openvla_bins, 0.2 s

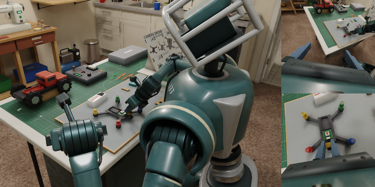R -54 74 1104, -46 53 71, 61 -38 69, 18. L -172 110 634, -28 14 95, 94 -14 30, 110. Base. Camera 674, 1 -87 -48

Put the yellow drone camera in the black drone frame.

127 128 128 128 126 128 2 128 128 128 128 128 128 255 128 128 128
